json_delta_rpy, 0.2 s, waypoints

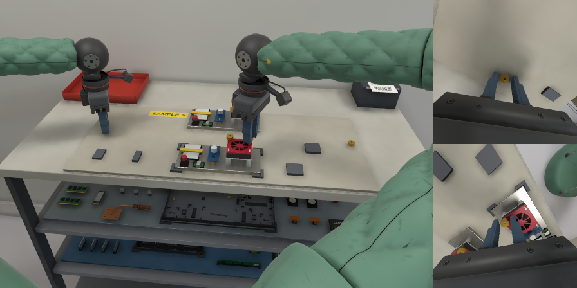R 729 -188 75, 0 0 -100, -96 27 0, 24. L 750 229 24, 0 0 -100, -87 -49 0, 28. Camera -11 -280 569, 79 19 -58, 24 -97 1

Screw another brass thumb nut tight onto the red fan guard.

{"right": {"position": {"x": 0.4, "y": -0.4, "z": 0.0}, "rotation": {"roll": 0.0, "pitch": 0.0, "yaw": 28.4}, "grip": 0.21}, "left": {"position": {"x": 0.2, "y": -0.2, "z": -0.2}}}
